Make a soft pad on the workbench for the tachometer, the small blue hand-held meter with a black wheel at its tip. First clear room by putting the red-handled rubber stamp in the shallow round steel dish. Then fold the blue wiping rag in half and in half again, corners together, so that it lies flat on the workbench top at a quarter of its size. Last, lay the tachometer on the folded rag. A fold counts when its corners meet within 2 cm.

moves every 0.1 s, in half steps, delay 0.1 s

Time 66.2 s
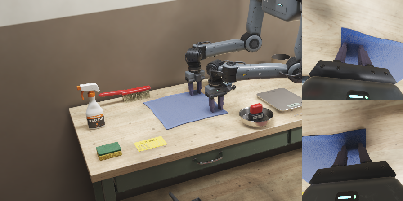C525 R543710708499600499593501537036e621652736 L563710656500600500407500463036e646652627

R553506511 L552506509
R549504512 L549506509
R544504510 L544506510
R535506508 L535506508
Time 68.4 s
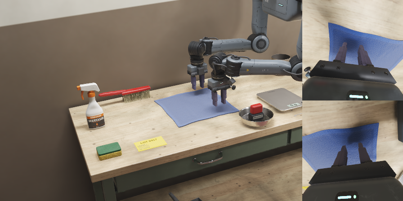C525 R543700705500600500593500537036e625652730 L562700653501600500407501463036e647652631

R397502460 L396500458
R396500461 L397500460500500503500
R395500460 L396500461
R400502460 L399502459
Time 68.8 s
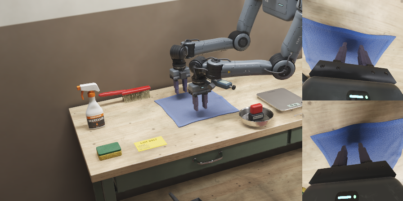C525 R519700696501600500593499537036e600645729 L539700644501600500407501463036e626647629

R413506466 L411506464
R429512473 L430514472
R459522484500502500500 L460522483
R485528494 L485526491
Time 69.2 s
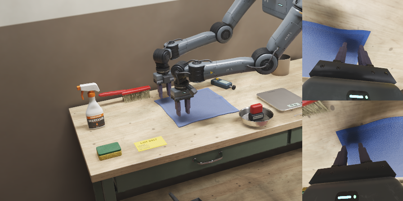C525 R499702689501600500593499536036e578631726 L519702636501600500407501463036e606638624

R502520499 L502520499
L503508500
R499500498
hold
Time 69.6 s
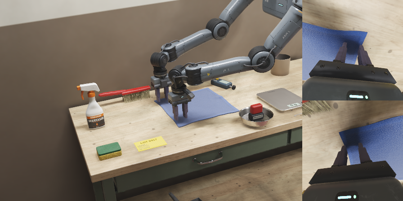C525 R498705688501600500593499536036e575628725 L517706635500600500407500463036e604636622

hold
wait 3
R502502499
hold
hold
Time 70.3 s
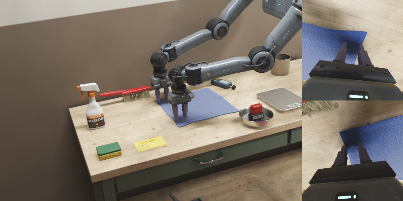C525 R498705688501600500593499536036e575628725 L517706635500600500407500463036e604636622

hold
R499508498500498500500 L497508503
R497516500500498503500 L494516502
R497518500 L496518501
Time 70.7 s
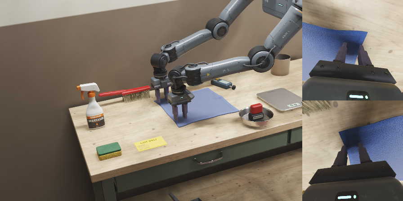C525 R497707687500600500593500537036e574627725 L517707636500600500407500463036e604635622

R498518501500500500500 L499516498
R498512501 L500512500
R500506500 L500508500
R503506500
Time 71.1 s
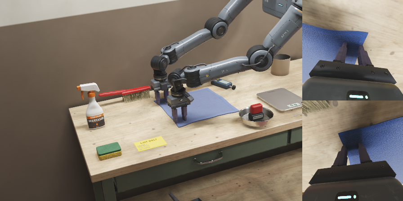C525 R497710688500600500593500537036e573626725 L516710636500600500407500463036e602634622

hold
hold
R507504502500500500490 L506504501500502500490
R510504502500500500490 L510506502500502500490
R511506504502500499490 L511506504500500500490
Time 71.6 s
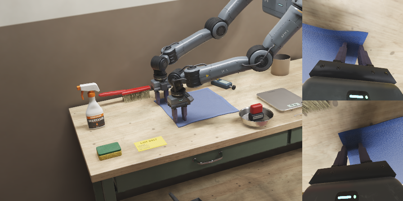C525 R497710688500600500593500537036e574626725 L516710636500600500407500463036e602635622

R511504504 L513506503
R512504506 L511506504500500500490
R511504504499502498490 L513506503499500498490
R511504504499502498490 L514506504499500498490
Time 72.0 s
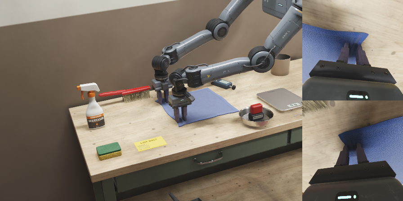C525 R499710688500600500593500537026e575628726 L517710636499600500407499463026e604636622

R509504505500500500492 L511506504
R509504505500500500492 L511506504502500499491
R509504505500500500495 L511506504502500499492
L510506502
